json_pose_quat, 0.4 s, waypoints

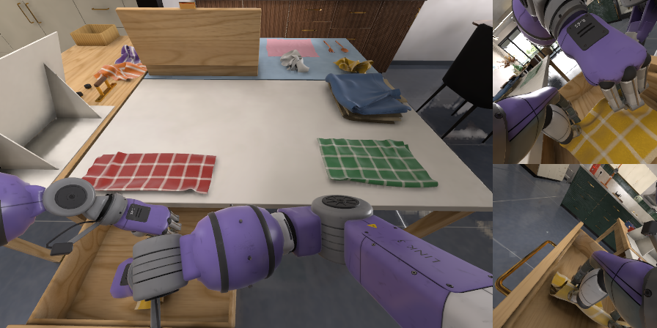R 242 205 757, 8 -9 -99, 0 100 -9, 2, tips 15 40 123, 21 56 125, 4 56 125, -12 53 122. L 354 208 758, 7 -4 -100, 0 100 -4, 0, tips 16 -42 122, 21 -58 125, 4 -57 124, -13 -54 122. Base. Head 0 50. Camera 180 0 1251, 64 0 -77, 0 -100 0
{"right": {"position": [0.242, 0.205, 0.757], "rotation": [0.038, 0.000, 0.998, -0.043], "gripper": 0.002, "thumb": [0.015, 0.040, 0.123], "index": [0.021, 0.056, 0.125], "middle": [0.004, 0.056, 0.125], "ring": [-0.012, 0.053, 0.122]}, "left": {"position": [0.354, 0.208, 0.758], "rotation": [0.034, 0.001, 0.999, -0.020], "gripper": 0.000, "thumb": [0.016, -0.042, 0.122], "index": [0.021, -0.058, 0.125], "middle": [0.004, -0.057, 0.124], "ring": [-0.013, -0.054, 0.122]}, "base": [0.000, 0.000, 0.000], "head": [-0.002, 0.872]}

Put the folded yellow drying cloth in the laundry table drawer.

{"right": {"position": [0.243, 0.147, 0.716], "rotation": [0.051, -0.003, 0.994, -0.095], "gripper": 0.000, "thumb": [0.016, 0.051, 0.119], "index": [0.020, 0.049, 0.122], "middle": [0.004, 0.054, 0.124], "ring": [-0.012, 0.051, 0.122]}, "left": {"position": [0.355, 0.150, 0.718], "rotation": [0.045, 0.001, 0.998, -0.043], "thumb": [0.016, -0.050, 0.120], "index": [0.021, -0.052, 0.123], "middle": [0.004, -0.055, 0.123]}, "head": [0.000, 0.869]}
